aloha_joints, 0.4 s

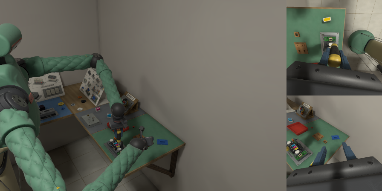R joints 39 66 -56 113 -104 23 -34, 774 -294 257, 62 63 -47, 79 -50 35, 52. L joints 88 15 -108 105 -98 73 2, 635 -129 201, 0 1 -100, -100 -1 0, 29. Torso joints 874. Base. Camera 285 -1253 1177, 37 79 -49, 92 -40 4
[1.528, 0.267, -1.884, 1.840, -1.715, 1.272, 0.042, 0.26, 0.679, 1.153, -0.969, 1.968, -1.813, 0.403, -0.592, 0.47, 0.874, 0.000, 0.000, 0.000]

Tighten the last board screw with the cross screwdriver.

[1.496, 0.277, -1.849, 1.837, -1.734, 1.302, 0.943, 0.00, 0.679, 1.153, -0.969, 1.967, -1.813, 0.402, -0.593, 0.47, 0.875, 0.000, 0.000, 0.000]
